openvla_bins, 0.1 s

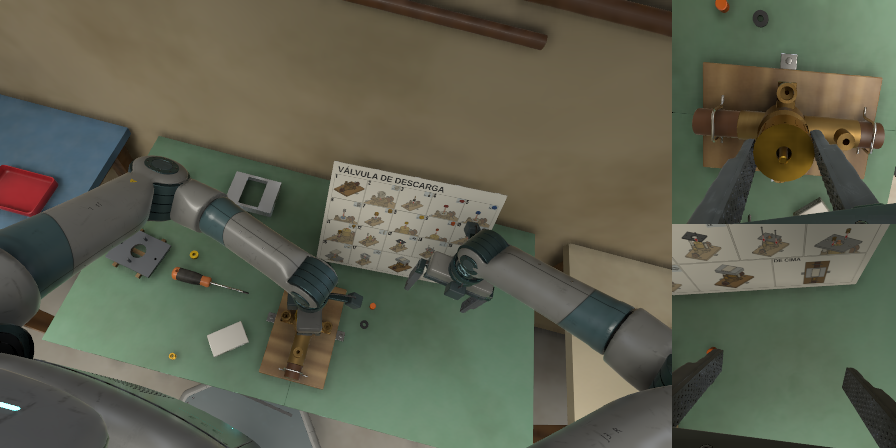R 237 168 939, -10 44 89, 93 37 -8, 128. L -66 216 924, -10 44 89, -1 90 -45, 57. Base. Camera 1037, 10 -44 -89

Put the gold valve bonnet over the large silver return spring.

128 128 128 128 128 128 255 128 128 128 127 133 139 94 128 128 128
